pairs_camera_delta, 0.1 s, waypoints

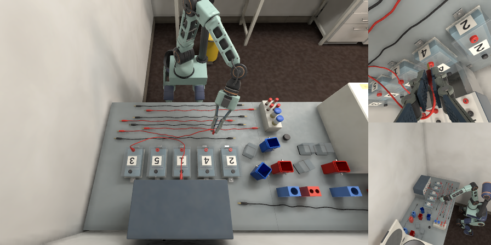R 153 29 813, -28 87 40, 89 39 -22, 10. Base. Camera 889, 0 -44 -90

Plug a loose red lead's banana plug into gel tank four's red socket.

position x=-25 y=+55 z=+1 rotation rx=-0.7 ry=-0.9 rz=-0.2 grip=-10 | base forward=+0 left=+0 turn_left=+0.0
